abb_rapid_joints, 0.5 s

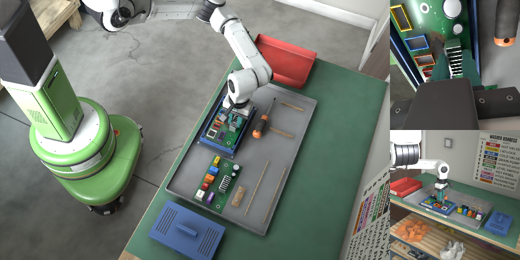R joints -52 67 99 103 -66 -87 -131, 739 -37 61, 0 0 -100, 98 -22 0, 24. Torso joints 520. Base. Camera 770 -750 1187, -13 49 -86, 97 24 -1
MoveAbsJ [-52.1,67.1,99.3,103.1,-65.6,-86.5,-131.1], vmax, fine, tool0;
g_MoveTo 23.6;
Set_torso [519.9];
Set_base [0.0,0.0,0.0];

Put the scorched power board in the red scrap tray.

MoveAbsJ [-55.0,72.3,97.5,103.4,-70.7,-87.3,-118.1], vmax, fine, tool0;
g_MoveTo 0.0;
Set_base [0.2,-0.2,0.0];
